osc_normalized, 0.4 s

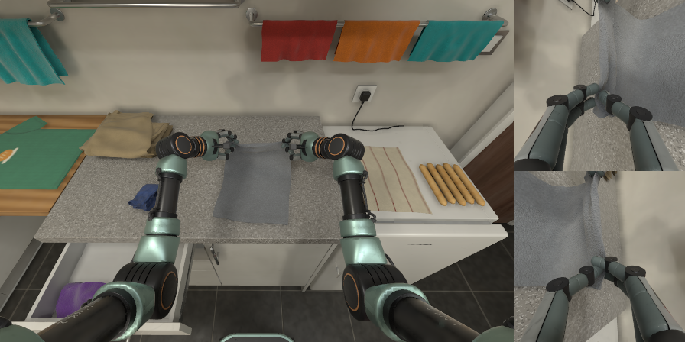R 693 -100 293, 65 52 -56, 65 0 76, 0, tips 0 -3 143, 12 -3 143, -12 10 146. L 695 83 295, 64 -53 -55, -65 1 -76, 0, tips 0 7 146, 12 -8 147, -12 -11 147. Base. Head 0 50. Camera 131 0 837, 64 0 -77, 0 -100 0

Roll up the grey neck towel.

[0.174, 0.000, -0.176, -0.007, -0.023, -0.015, 1.00, 0.000, 0.000, 0.000, 0.000, 0.000, 0.000, 0.000, 0.000, 0.000, 0.171, 0.001, -0.177, 0.008, -0.023, 0.010, 1.00, 0.000, 0.000, 0.000, 0.000, 0.000, 0.000, 0.000, 0.000, 0.000, 0.000, 0.000, 0.000, 0.000, 0.000]
